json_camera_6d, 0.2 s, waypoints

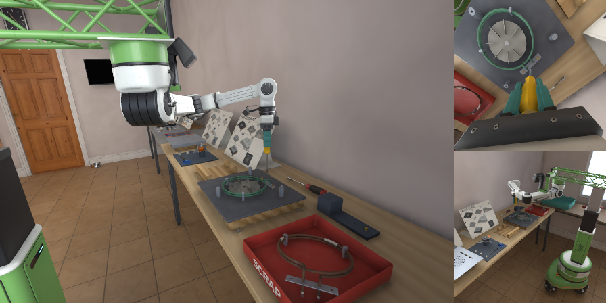R 168 -34 938, 6 95 29, 19 -30 93, 27. Base. Camera 479, -5 -96 -29
{"arm": {"position": [0.168, -0.034, 0.938], "rotation": [-0.980, -0.004, 0.199, 0.191, -0.299, 0.935], "gripper": 0.027}, "base": [0.000, 0.000, 0.000]}

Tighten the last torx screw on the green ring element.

{"arm": {"position": [0.165, -0.037, 0.944], "rotation": [-0.947, 0.142, -0.288, -0.317, -0.262, 0.912], "gripper": 0.000}, "base": [0.000, 0.000, 0.000]}
